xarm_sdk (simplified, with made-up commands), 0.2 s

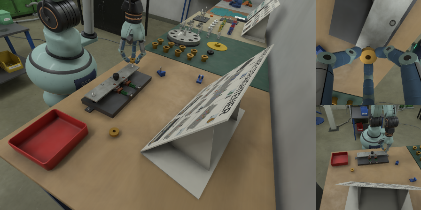R 302 39 85, -1 0 -100, -100 8 1, 24, tips 0 -21 146, 18 11 146, -15 9 146. Base. Camera 650 -495 423, -26 68 -68, 88 45 12
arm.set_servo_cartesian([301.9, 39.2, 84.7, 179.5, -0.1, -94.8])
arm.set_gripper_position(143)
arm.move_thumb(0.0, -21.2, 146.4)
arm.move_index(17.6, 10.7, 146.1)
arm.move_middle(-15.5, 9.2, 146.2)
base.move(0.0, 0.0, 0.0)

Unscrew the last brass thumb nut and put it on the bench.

arm.set_servo_cartesian([301.7, 41.4, 86.7, 179.5, -0.1, -96.8])
arm.set_gripper_position(53)
arm.move_thumb(0.0, -12.7, 143.1)
arm.move_index(5.4, 3.7, 140.1)
arm.move_middle(-3.4, 3.2, 140.1)
base.move(-0.1, 0.0, 0.0)
